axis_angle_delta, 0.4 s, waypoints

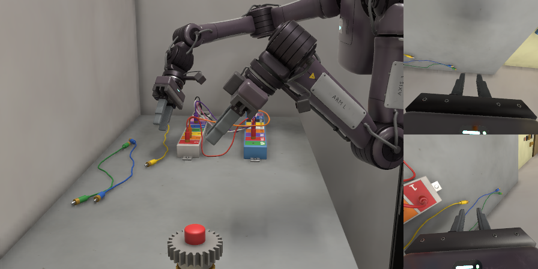R 612 -19 107, 19 61 -77, 26 72 64, 27. L 435 391 198, 64 0 -77, 0 100 0, 27. Base. Camera 380 1213 437, 9 -96 -28, -100 -9 -1

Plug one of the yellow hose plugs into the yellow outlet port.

right position: 0.3 1.3 -2.0; rotation: -0.28 -0.61 0.74 40.9
left position: 0.0 0.0 0.0
